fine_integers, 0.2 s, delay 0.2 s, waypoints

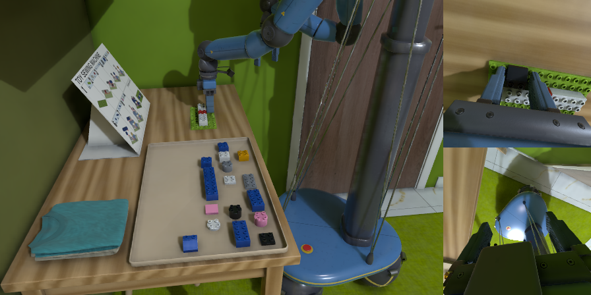R 326 -266 158, 0 1 -100, -63 -78 0, 94. L 520 -42 25, 0 0 -100, -31 95 0, 41. Base. Camera 194 1153 574, 20 -84 -51, -98 -22 -2
32622,-26634,15788,-29581,10460,70,9400,52026,-4197,2520,4940,-31011,-5,4139,0,0,0

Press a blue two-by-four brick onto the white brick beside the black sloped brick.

32628,-26607,15769,-29628,10400,97,9400,52003,-4171,3470,4784,-31081,2,4140,29,16,1
